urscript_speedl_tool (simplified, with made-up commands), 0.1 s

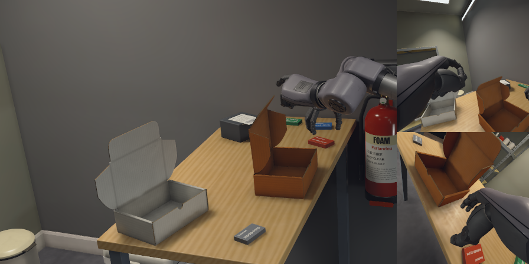R 359 705 1874, -1 100 -1, -99 -1 -15, 72, tips 15 4 124, 24 90 125, 5 90 125, -15 91 122, -36 87 110. L 204 463 1453, -10 68 73, 70 57 -43, 0, tips 32 -78 94, 27 -111 121, 5 -40 64, -11 -37 59, -27 -36 54. Base. Camera 1665, -4 34 94, 99 11 0

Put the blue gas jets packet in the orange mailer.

right: speedl(in_tool([-0.108, -0.045, 0.006, 0.00, -0.03, 0.74]), a=5)
right: rq_move(64)
right: set_thumb([0.000, 0.000, 0.000])
right: set_index([0.000, 0.000, 0.000])
right: set_middle([0.000, 0.000, 0.000])
right: set_ring([0.000, 0.000, 0.000])
right: set_little([0.000, 0.000, 0.000])
left: speedl(in_tool([0.000, 0.000, 0.000, 0.00, 0.00, 0.00]), a=5)
left: rq_move(255)
left: set_thumb([0.000, 0.000, 0.000])
left: set_index([0.000, 0.000, 0.000])
left: set_middle([0.000, 0.000, 0.000])
left: set_ring([0.000, 0.000, 0.000])
left: set_little([0.000, 0.000, 0.000])
set_base([0.000, 0.000, 0.00])
